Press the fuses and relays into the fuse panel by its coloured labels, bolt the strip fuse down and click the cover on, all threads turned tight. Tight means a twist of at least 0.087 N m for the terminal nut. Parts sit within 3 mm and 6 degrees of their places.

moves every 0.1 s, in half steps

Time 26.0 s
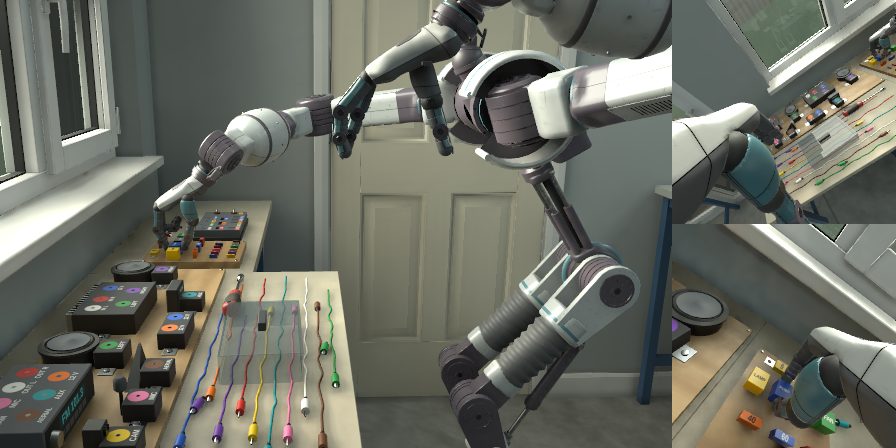C514 R401610631499600499400499494008t521539653i523580654m508555589e485541733 L521530479500600500600500500119t522514652i530370654m506370654e659496478

R498492500i510453476m500500496
R498484500m500500496e498484500
R498478500i509452475m500500496
R500464506
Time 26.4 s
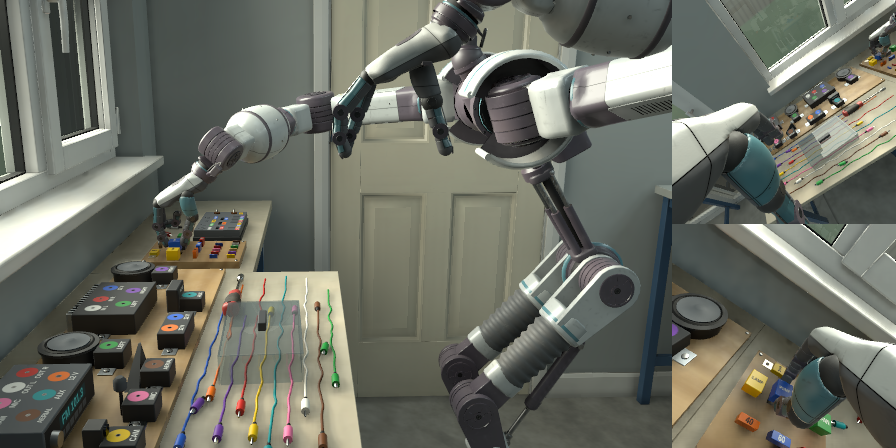C514 R400607631499600499400499494007t520540652i523581655m509555584e484538733 L521530479500600500600500500119t522514652i530370654m506370654e659496478

R501452516t508545477m500500496
R504452540
R505470576500502500500m500500497e531478556
R506490605e545484575
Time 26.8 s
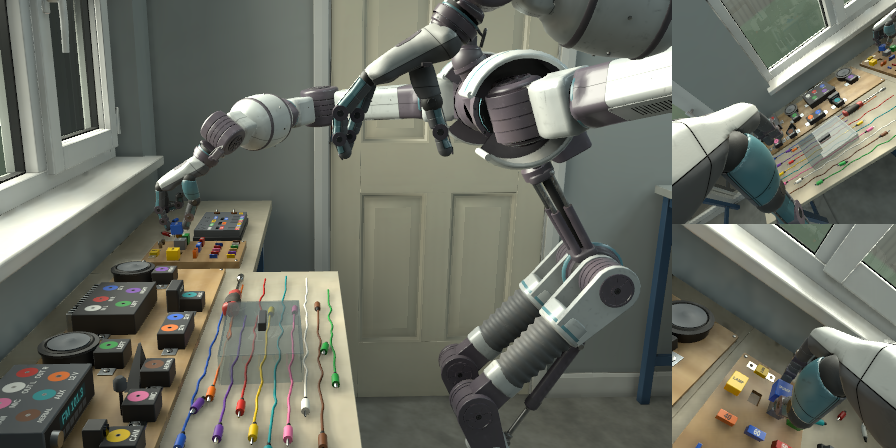C514 R401598639499600500400499494007t520540652i524581655m509555580e488534741 L521531479500600500600500500119t522514652i530370654m506370654e659496478

R507498613500504498500m500501498e550492573
R507500613e554498571
R505500609500502500500e556494570
R507502611500504500500e556492566
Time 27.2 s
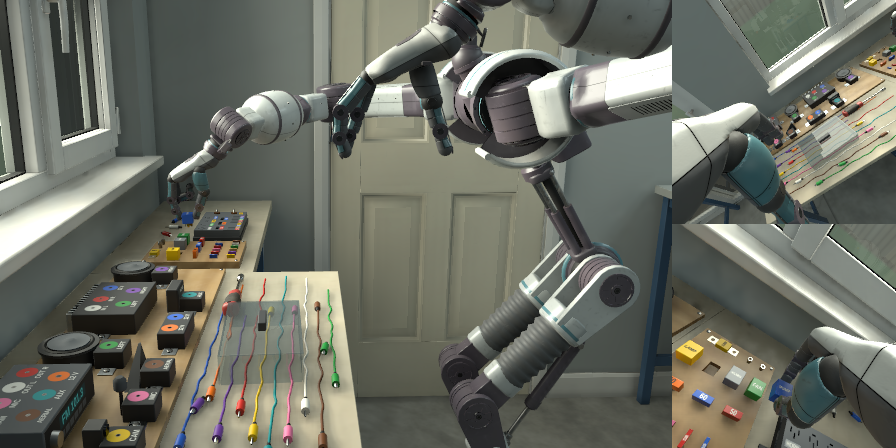C514 R402598664499600500400499496008t520540652i524581655m509556578e500533757 L521530480500600500600500500119t522514652i530370654m506370654e659496478

R507500611
R505498613500504498500
R505500613e557492552
R505500609500504500500t509545478e559492550
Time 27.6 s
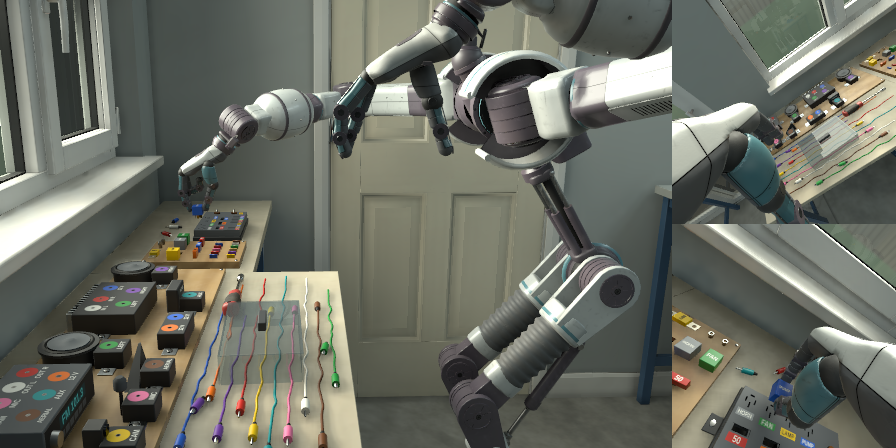C514 R404598688500600499400500499008t520540652i524581655m509556578e512532770 L521530480500600500600500500119t522514652i530370654m506370654e659496478

R508500605e555494544
R507502587500502500500
R502508558
R500510530502502500500
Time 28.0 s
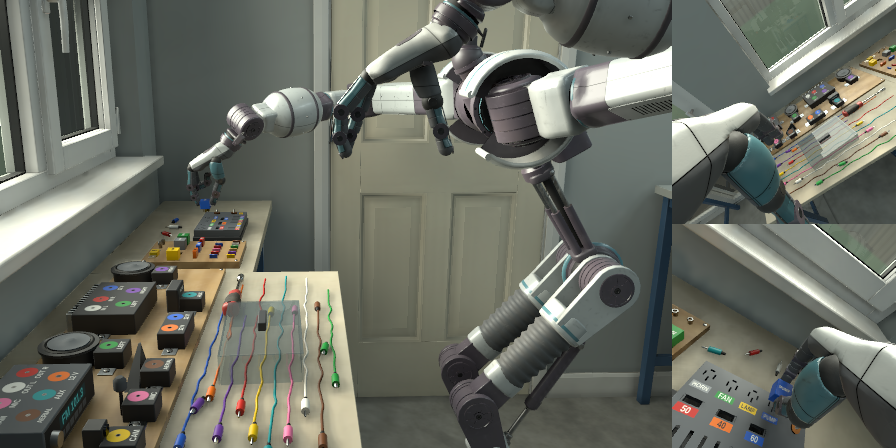C514 R405599706499600499400499501008t521540652i524581655m509556578e522531777 L521530480500600500600500500119t522514652i530370654m506370654e659496478

hold
R500502502
hold
hold
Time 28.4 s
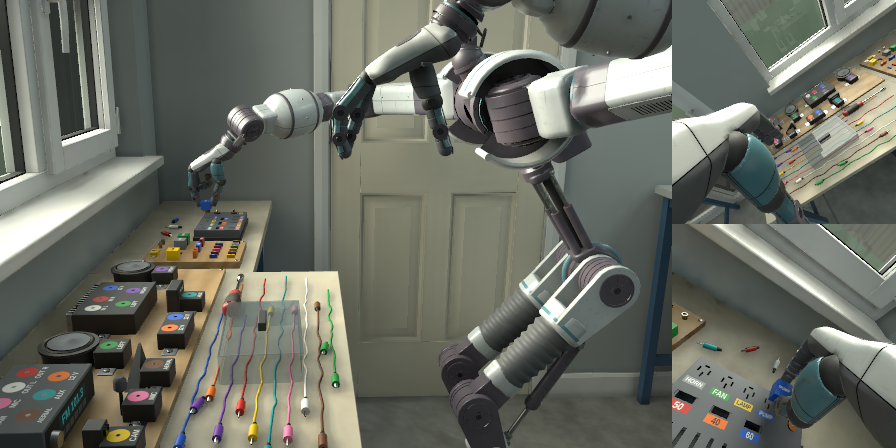C514 R404600708499600500400499501008t521540652i524581655m509556578e523531777 L521530479500600500600500500119t522514652i530370654m506370654e659496478

R504512500498500498500
R508524498
R506524500
R502512500
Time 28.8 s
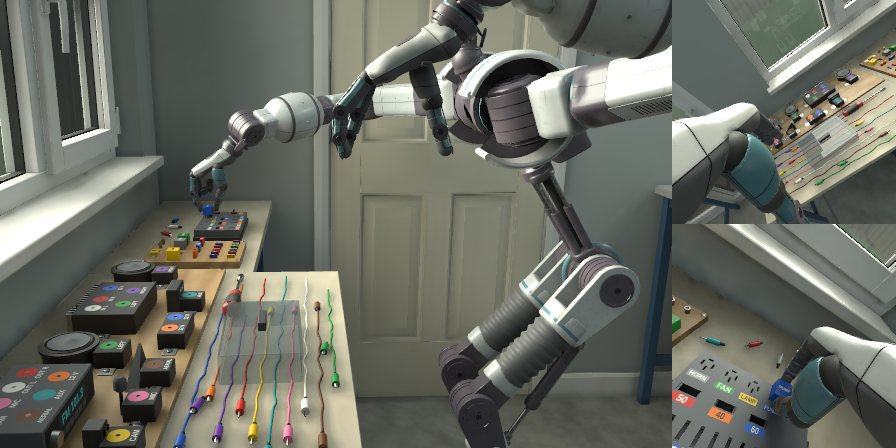C514 R406604708500600499400500501008t521540652i524581655m509556578e523533778 L521530480500600500600500500119t522514652i530370654m506370654e659496478

R500506500
R500506500
hold
R500504500
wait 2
R500508500
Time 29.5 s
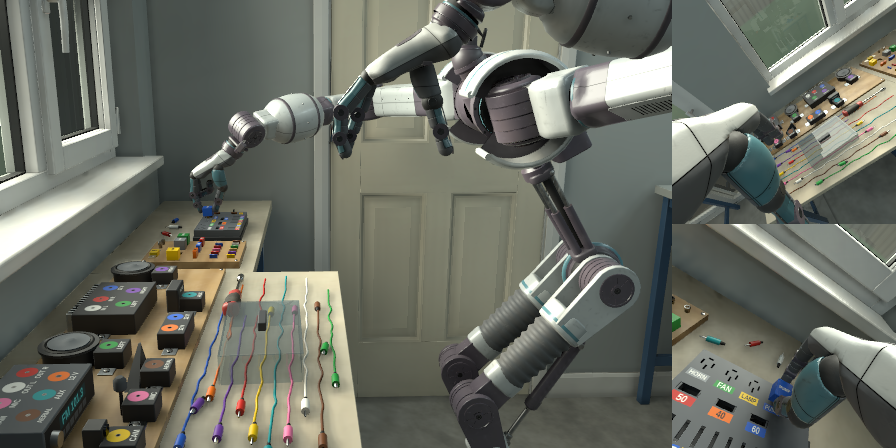C514 R406604708500600499400500501008t521540652i524581655m509556578e523533778 L521530479500600500600500500119t522514652i530370654m506370654e659496478

R500512500t510545477
R500516500
R500520500
R502522500
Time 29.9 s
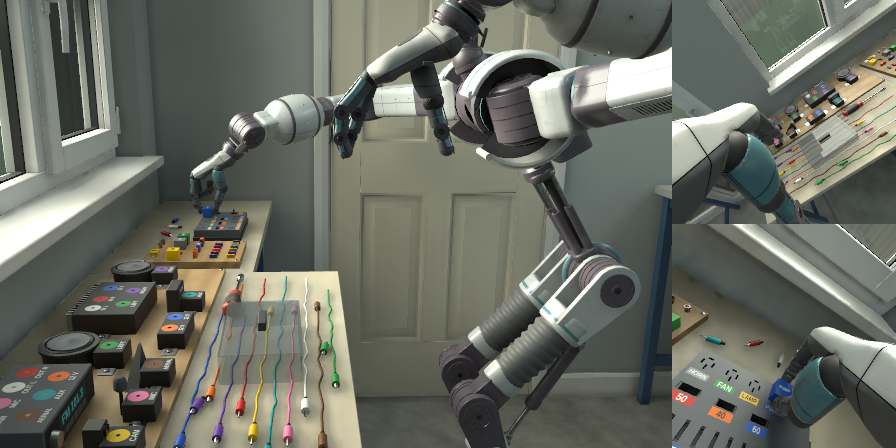C514 R406605707500600499400500501008t521540652i524581655m509556578e523534777 L521530479500600500600500500119t522514652i530370654m506370654e659496478

R502526500
R500530500
R500532500t506545477i509452476
R502536500e494504496
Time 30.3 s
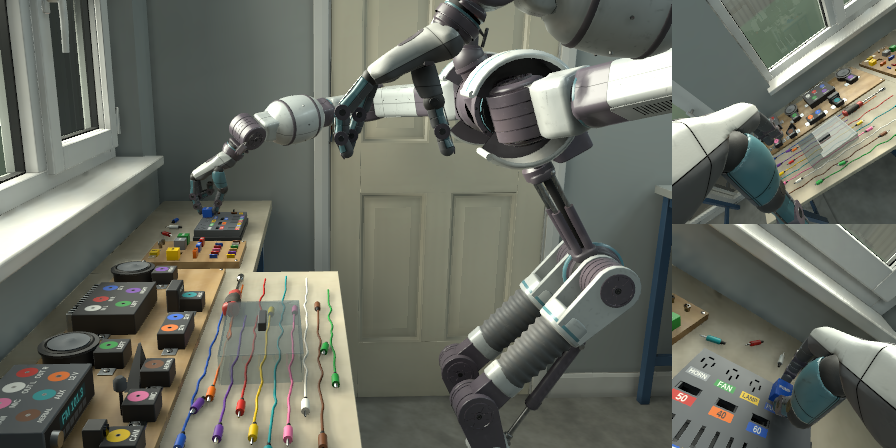C514 R406605707499600499400499501007t521541652i523581655m509556578e523534777 L522530479500600500600500500119t522514652i530370654m506370654e659496478

R502540500
hold
R500532500
R500518500
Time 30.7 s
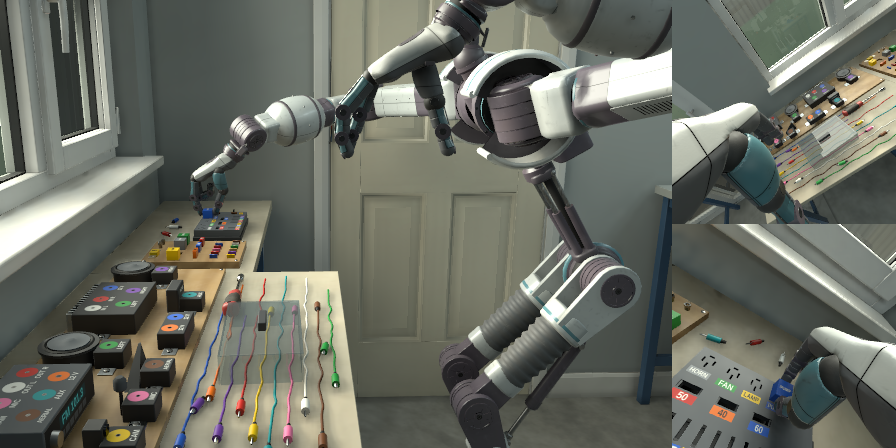C514 R406606707499600499400499502007t520541652i523581654m509556578e523534777 L522530479500600500600500500119t522514652i530370654m506370654e659496478

R500506500
R500502500
hold
hold
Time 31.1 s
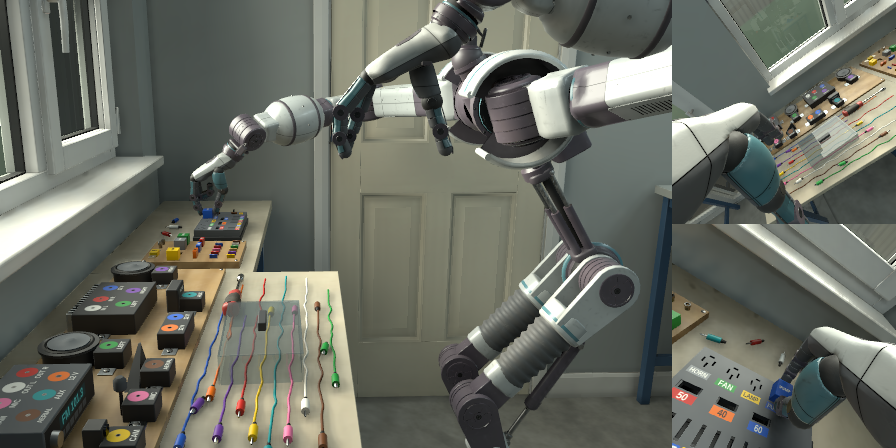C514 R406606707500600499400500501008t520540652i524581655m509556578e523534778 L521530479500600500600500500119t522514652i530370654m506370654e659496478

R500502500t506536485i507463484
Rt502513496i502486496
R500498500t500499500i501500500
R500494500i500501500
R500478500
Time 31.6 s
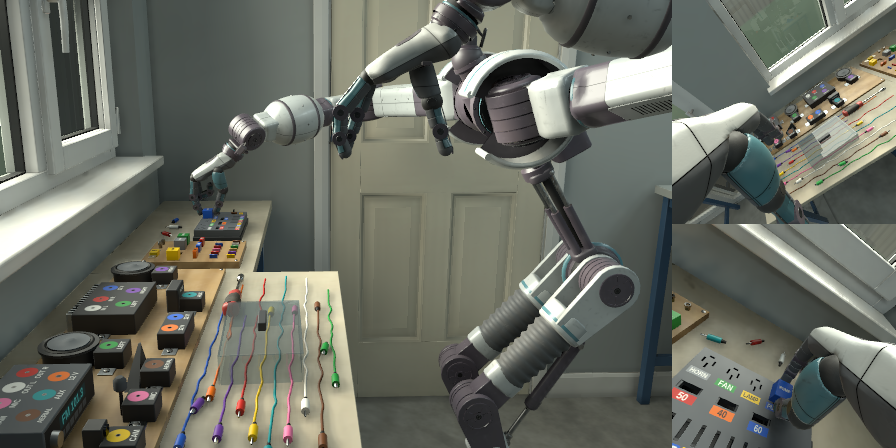C514 R406606707500600499400500501011t519538652i523583655m509556578e523534777 L521530479500600500600500500119t522514652i530370654m506370654e659496478

R500464496t500500499i500500499
R499466476t500498500i500502500
R499482452t501492500i500506500m500499504e473488482
R495494422500498500500t501491501i499506500m500498508
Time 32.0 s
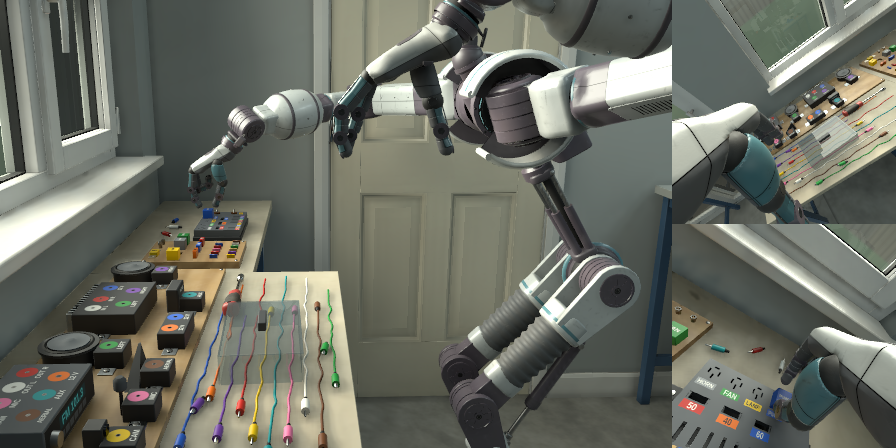C514 R406600703500600499400500501014t520536652i523585655m509556579e521532776 L521530480500600500600500500119t522514652i530370654m506370654e659496478

R492498401i499503500m500499510
R493502393500498500500t501497501i499500500m500499509
R495500391500498500500i500498500m500500506e441504448
R495500391500498500500e439496444
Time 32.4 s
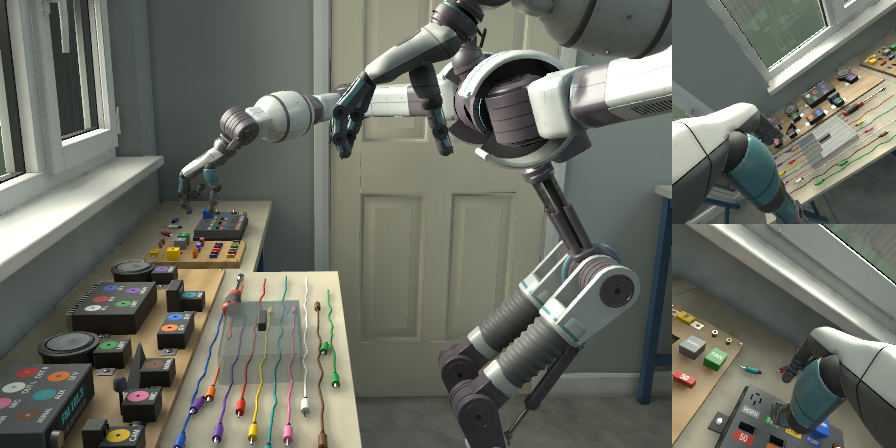C514 R404600680500600499400500500021t521529653i522588654m509554590e509533766 L521530479501600500600499500119t522514652i530370654m506370654e659496478

R495498393500496500500i500499500m500501502
R495502393
R493500393e446506437
R493502391500498500500m500500501e444504428
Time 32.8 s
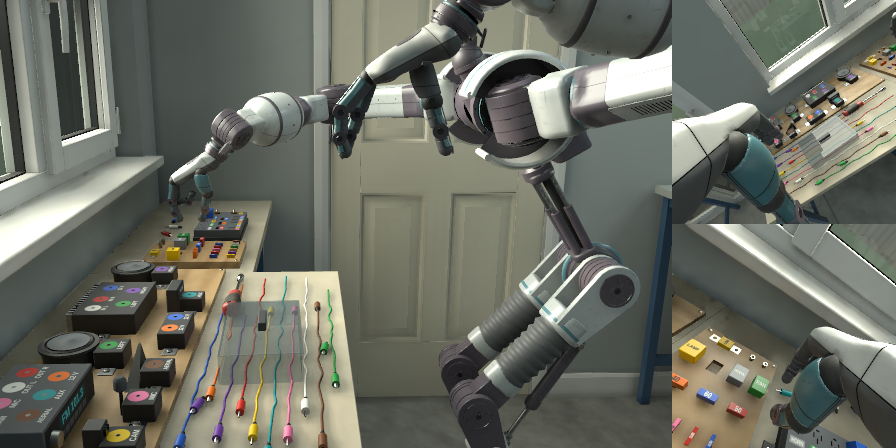C514 R403599657501600499400501498021t521529653i522587654m509554592e497534753 L521530480501600500600499500119t522514652i530370654m506370654e659496478

R495500391e448502429
R495500393500496502500e451506425
R494500395e455504425
R494498397e459502425
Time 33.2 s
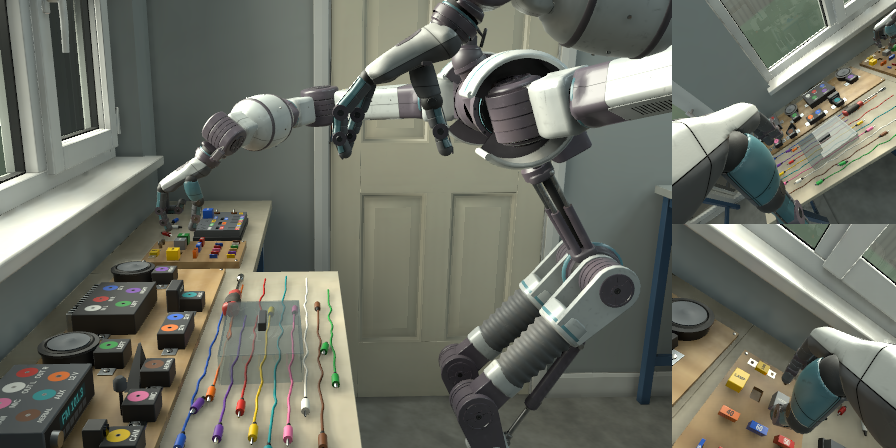C514 R402599634500600499400500496021t521529653i522587654m509554593e486534737 L521530479501600500600499500119t522514652i530370654m506370654e659496478

R496502406500498500500e463504426
R496512436
R498520468
R500516492
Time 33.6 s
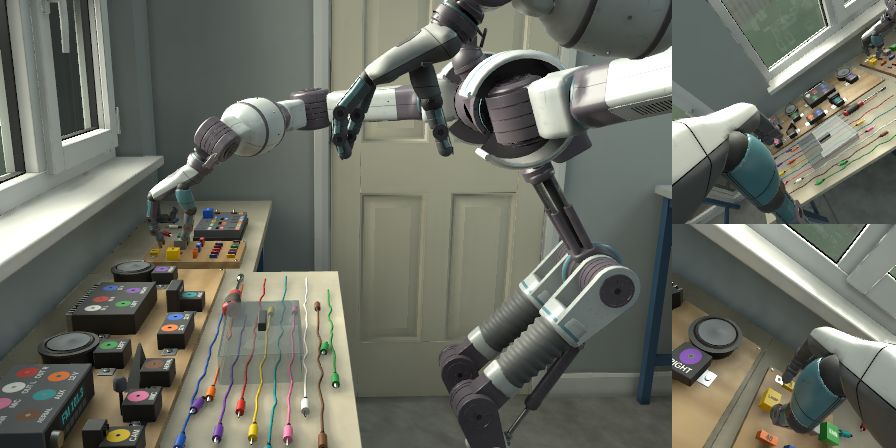C514 R401602620501600500400501495021t521529653i522587654m509554593e480536725 L521531479501600500600499500119t522514652i530370654m506370654e659496478

hold
hold
hold
R498516500
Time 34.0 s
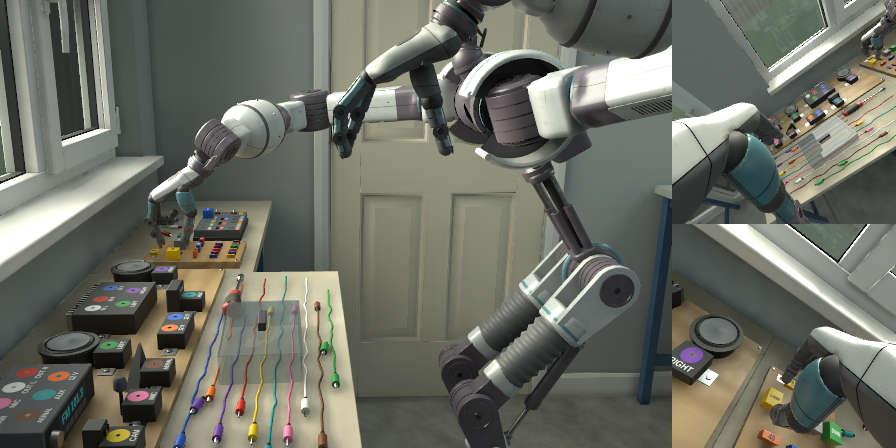C514 R402602620500600499400500495021t521529653i522587654m509554593e480537725 L521530480500600500600500500119t522514652i530370654m506370654e659496478

R498532500500498500500
R500538500
R500532502
R500518502
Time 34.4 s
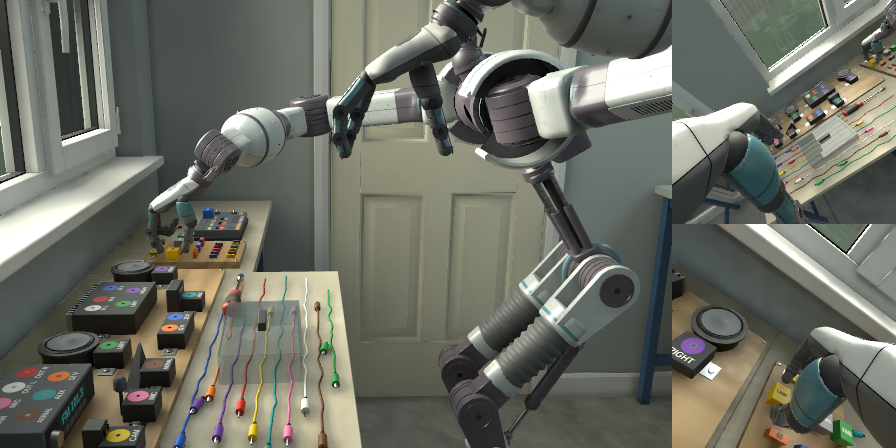C514 R401609620500600499400500494021t521529653i522587654m509554593e481541724 L521530480500600500600500500119t522514652i530370654m506370654e659496478

R500506500e502496504
hold
hold
Rt500502500
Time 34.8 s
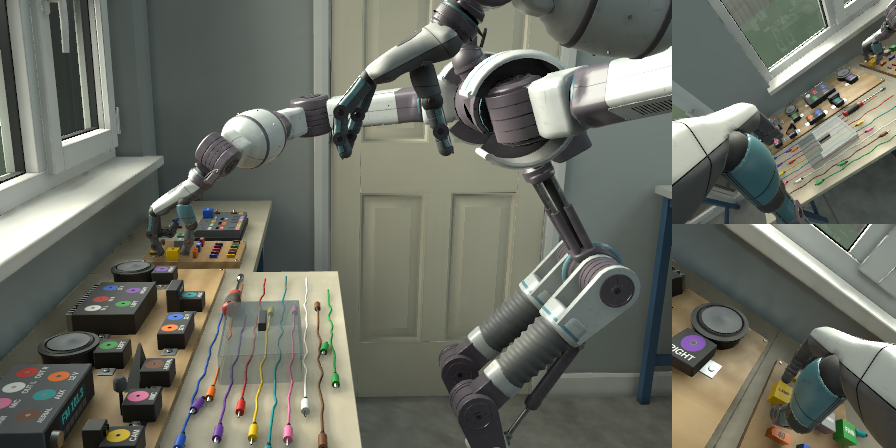C514 R401610620500600499400500494021t521529653i522587654m509554593e481540724 L521530479500600500600500500119t522514652i530370654m506370654e659496478

Rt500505500i500496500
Rt500505500
Rt500505500i500496500
Rt500504500i500496500
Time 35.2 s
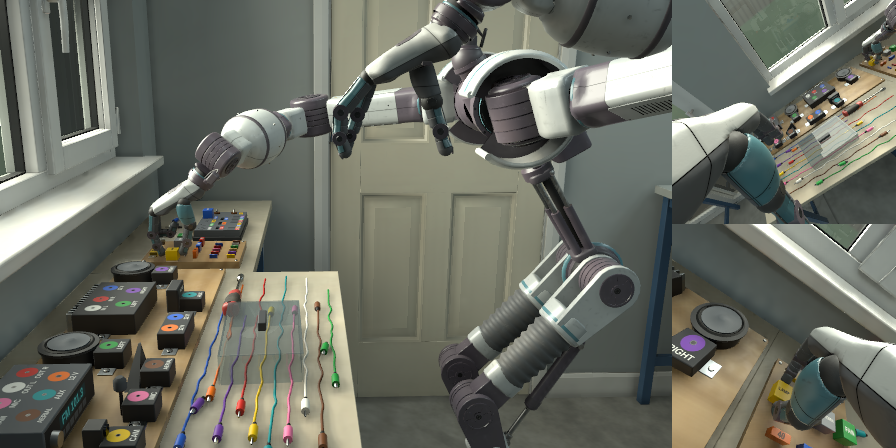C514 R401610620500600499400500494014t521535653i523583655m509554593e481540724 L521530479500600500600500500119t522514652i530370654m506370654e659496478

Rt500504500i500496500
Rt500504500i500496500
Rt501508498i501492498
Rt503527491i504474491m500500497
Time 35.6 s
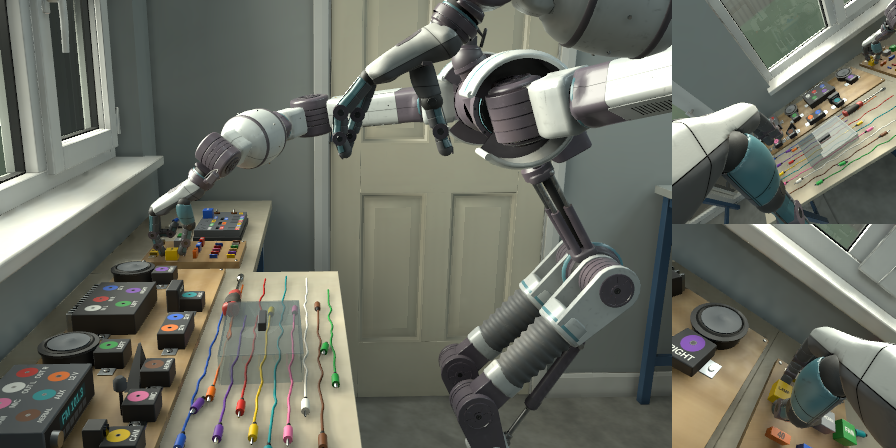C514 R401610620500600499400500494010t521537653i523581655m509554593e481540724 L521530479500600500600500500119t522514652i530370654m506370654e659496478

Rt505543480i508458480m500499496
R500498500t506547476i509454476
R500494500t507547477i510453476m500500496
R500488500m500500496
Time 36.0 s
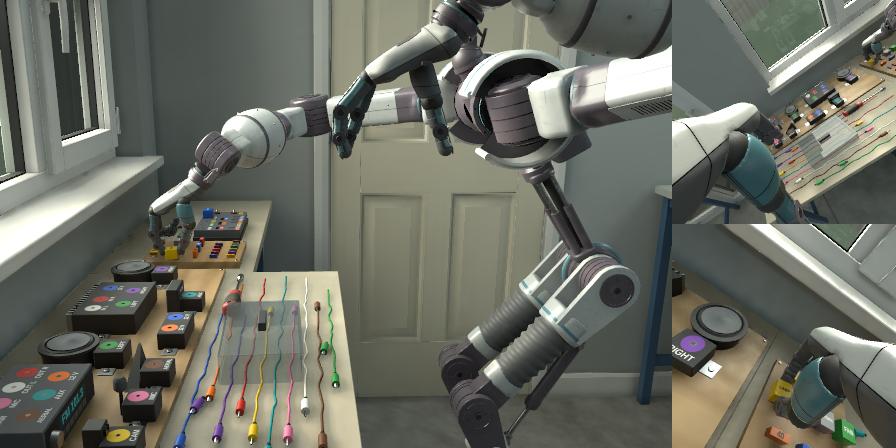C514 R401609620500600499400500494007t520540652i524581655m509554588e481540724 L521530479500600500600500500119t522514652i530370654m506370654e659496478

R500482500m500500496
R500472502m500500496
R499458510
R500448526m500500496e508468527
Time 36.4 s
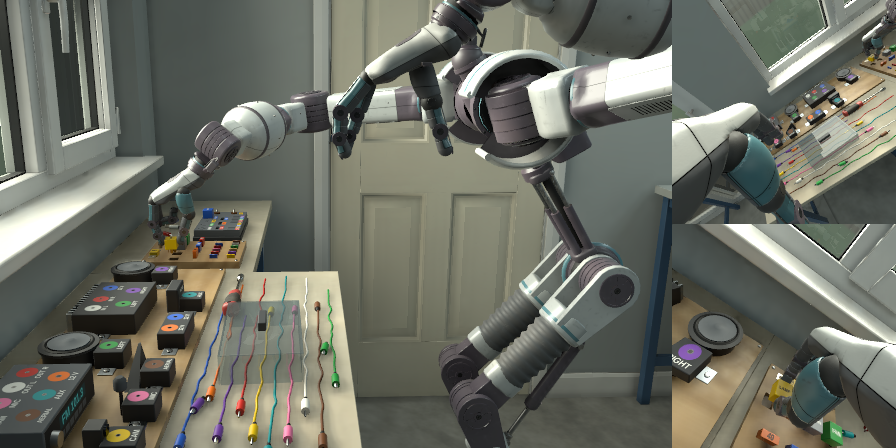C514 R401602621500600499400500494007t520540652i523581654m509554583e481538726 L521530479500600500600500500119t522514652i530370654m506370654e659496478

R504460560e523474554
R506480593500502500500m500501497e537486576
R507498611500504500500e545494583
R505500613500504500500e549496581
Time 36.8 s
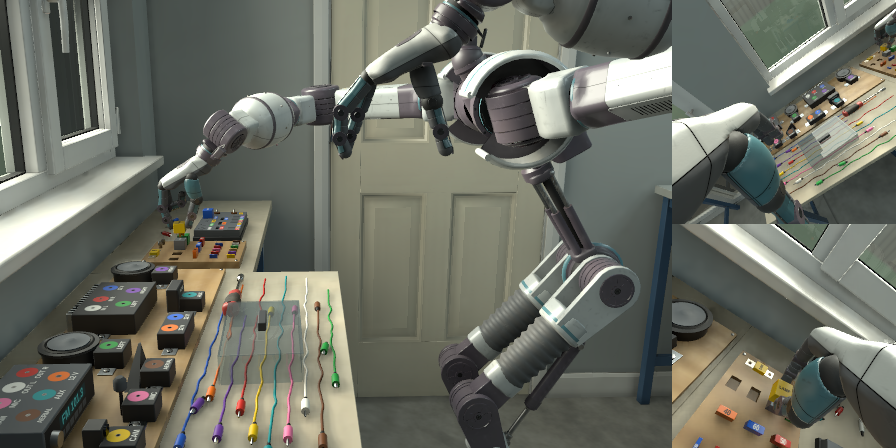C514 R402598641499600499400499496007t520540652i523581654m509555580e487534740 L521530480500600500600500500119t522514652i530370654m506370654e659496478

R505500613m500501499e553496579
R507500611500502498500e555494576
R507500613500504498500e556496570
R507500611500504498500e556496566
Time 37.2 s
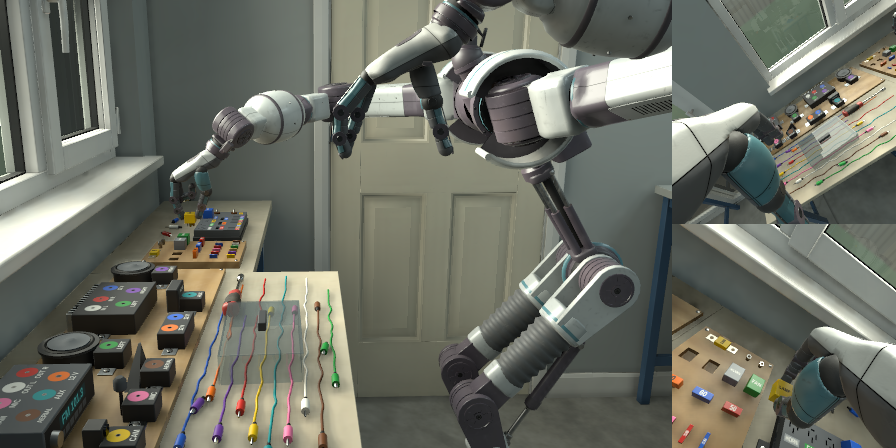C514 R404598665500600499400500498008t520540652i523581654m509556579e499533756 L521530479500600500600500500119t522514652i530370654m506370654e659496478

R507502613500504498500e560496564
R505500611500504500500e560494560
R505498609500504500500e561492556
R508504599e555496547
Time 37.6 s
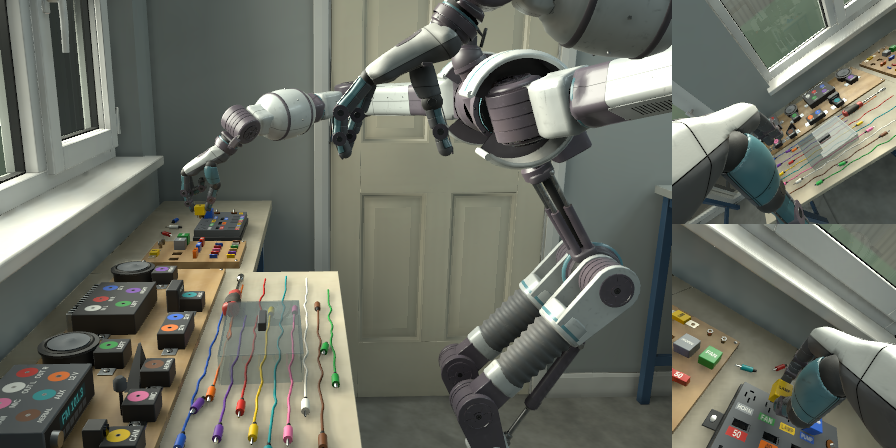C514 R405598689500600499400500501008t520540652i523581654m509556579e512532769 L521530480500600500600500500119t522514652i530370654m506370654e659496478

R504504572500502500500e540500533
R501510544e519502515
R501510520
hold
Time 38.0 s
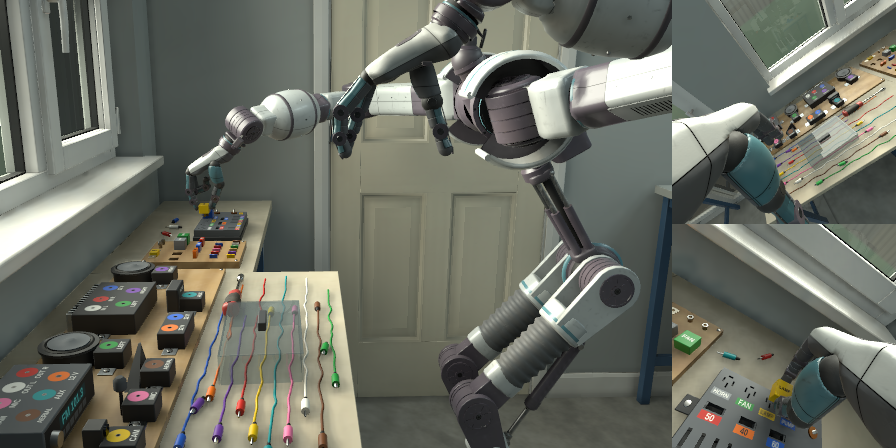C514 R405600697500600499400500501008t520540652i523581654m509556579e518532774 L521530480500600500600500500119t522514652i530370654m506370654e659496478

hold
R500498498
Rt509546477
hold
R500506500
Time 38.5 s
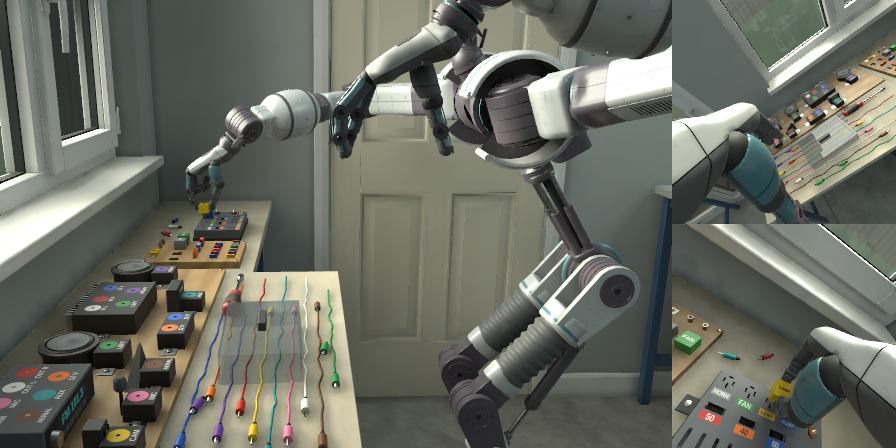C514 R405600697500600499400500501008t520540652i523581654m509556579e518532774 L521530479500600500600500500119t522514652i530370654m506370654e659496478

R504518500
R506524500
R502516500
R500508500
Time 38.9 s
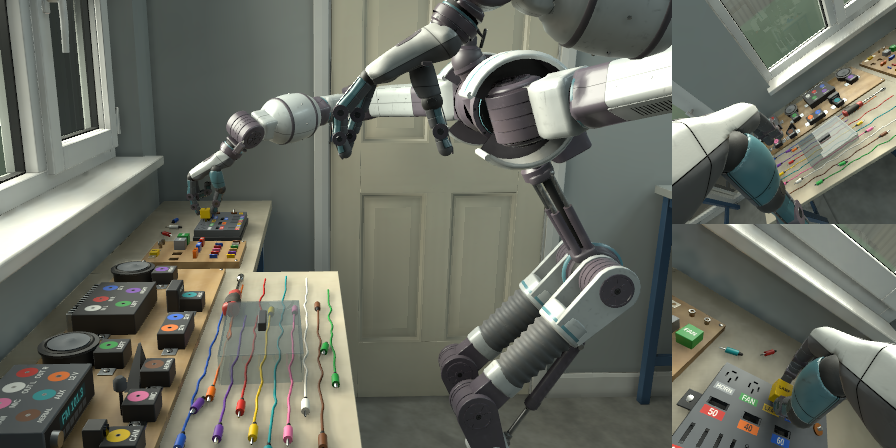C514 R406604697500600499400500501008t521540652i523581654m509556579e518533774 L521530480500600500600500500119t522514652i530370654m506370654e659496478

R500506500
R500506500
hold
hold
R500506500
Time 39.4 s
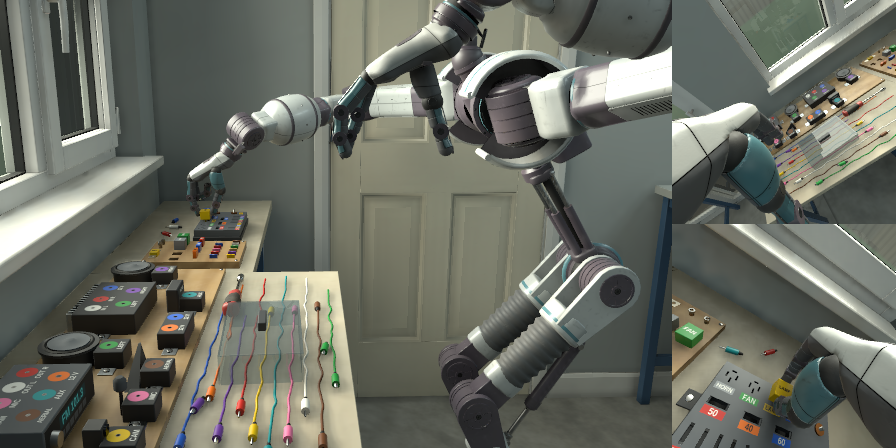C514 R406604697500600499400500501008t521540652i523581654m509556579e518534774 L521530479500600500600500500119t522514652i530370654m506370654e659496478

R500512500
R500514500
R500518500
R500522500
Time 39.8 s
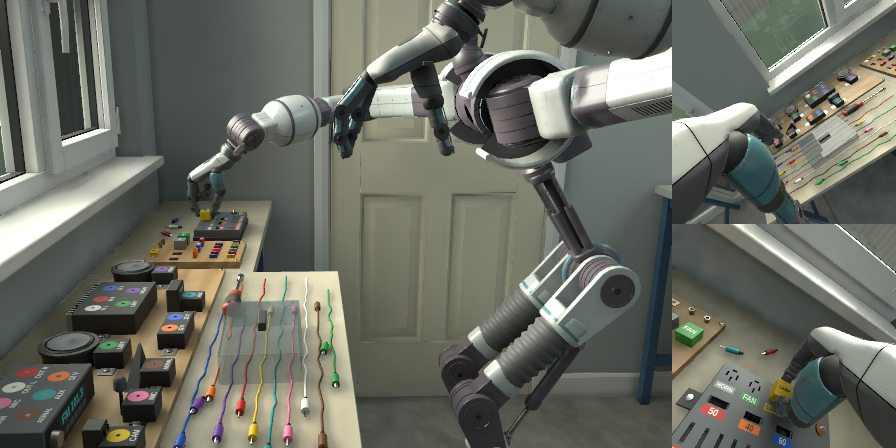C514 R406605697500600499400500501008t520540652i523581654m509556579e518534774 L521530479500600500600500500119t522514652i530370654m506370654e659496478

R500524500
R500528500
R500532500t508546477
R500534500
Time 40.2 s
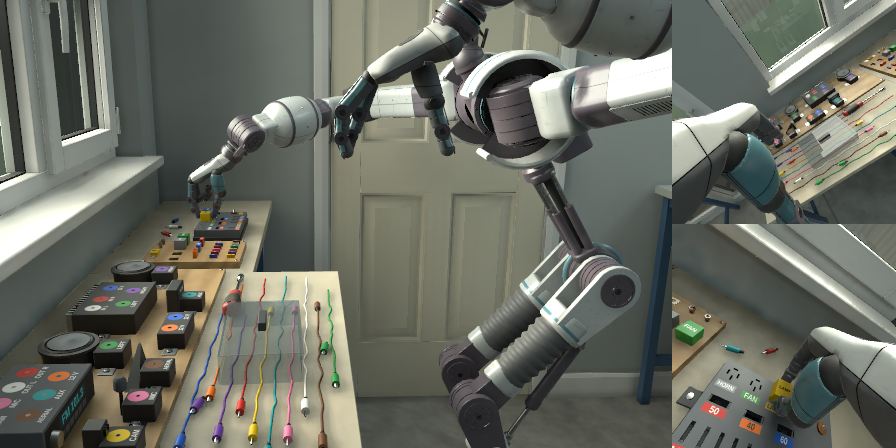C514 R406606697499600499400499501008t520540652i523581654m509556579e518535774 L522530479500600500600500500119t522514652i530370654m506370654e659496478

R500532500
hold
R498530500
R498516500e494496496
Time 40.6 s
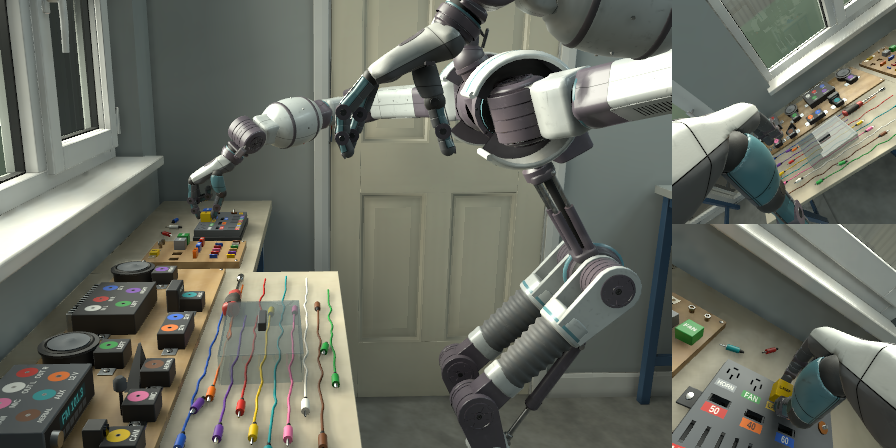C514 R406606697499600499400499502008t520540652i523581654m509556579e518536774 L522530479500600500600500500119t522514652i530370654m506370654e659496478

R498504500
R498502500
hold
hold
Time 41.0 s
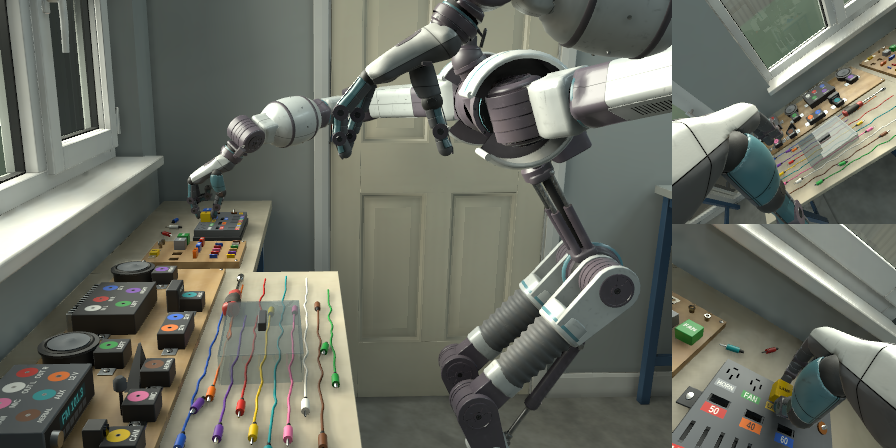C514 R406606697500600499400500501008t520540652i523580654m509556579e518534774 L521530479500600500600500500119t522514652i530370654m506370654e659496478

R498500498t506536484i507463484
Rt502513496i502487496
R498498498t500499500i500501500
R500492500
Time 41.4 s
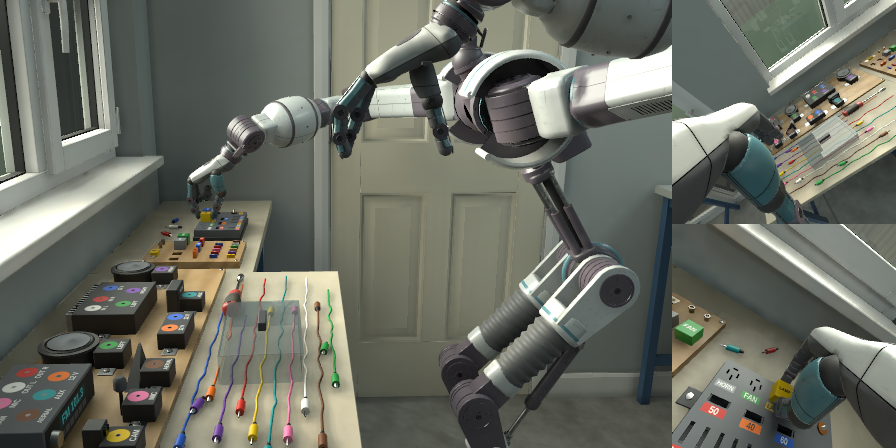C514 R406606697500600499400500501010t520538653i523581654m509556579e518534774 L521530480500600500600500500119t522514652i530370654m506370654e659496478

R500476500i500501500
R500462496t501500500
R496468474t501498500i500502500
R491484445500498500500t501492500i499506500m500499504e466492474
